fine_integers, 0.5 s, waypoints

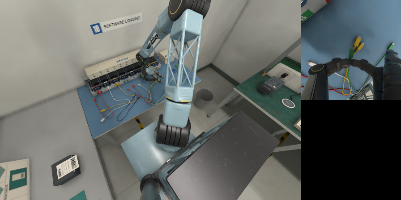R 579 -253 849, -15 -18 -97, -64 -73 24, 0, tips 0 -13 158, 30 107 171, 0 8 161, -30 103 173. Base. Camera -3 163 1631, 44 -30 -85, -57 -82 0
57919,-25339,84935,27322,-10180,-1178,0,0,-1269,15816,3034,10712,17090,0,845,16117,-3034,10298,17339,0,0,0

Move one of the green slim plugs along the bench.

59570,-21796,83939,28833,-2659,-329,36,0,193,14857,3034,10859,16976,0,-1527,14447,-3034,10796,16994,-1,-2,-3
